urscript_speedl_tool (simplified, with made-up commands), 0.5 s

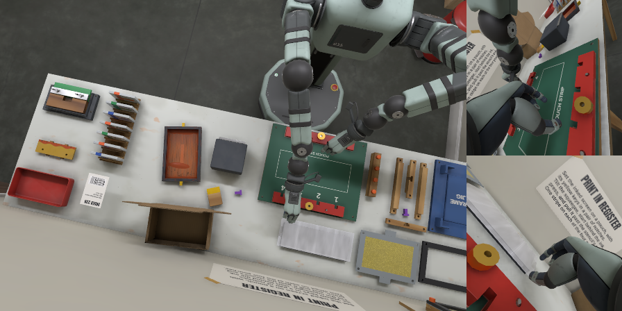R 213 1042 -51, -7 87 -49, -12 -49 -86, 16, tips 13 19 105, 13 59 105, 5 36 63, -8 34 55. L 362 1026 203, -5 100 -3, 79 6 61, 25, tips 13 -13 104, 12 -67 105, 6 -36 62, -8 -34 55. Base. Camera 1097, 1 99 16, 100 -1 0

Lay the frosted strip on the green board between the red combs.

right: speedl(in_tool([0.002, 0.000, 0.003, 0.00, 0.00, 0.02]), a=5)
right: rq_move(205)
right: set_thumb([0.000, 0.000, 0.000])
right: set_index([0.000, 0.000, 0.000])
right: set_middle([0.000, 0.000, 0.000])
right: set_ring([0.000, 0.000, 0.000])
left: speedl(in_tool([-0.242, -0.109, -0.016, 0.37, -0.08, -0.49]), a=5)
left: rq_move(177)
left: set_thumb([0.000, 0.000, 0.000])
left: set_index([0.000, 0.000, 0.000])
left: set_middle([0.000, 0.000, 0.000])
left: set_ring([0.000, 0.000, 0.000])
set_base([0.000, 0.000, 0.000])
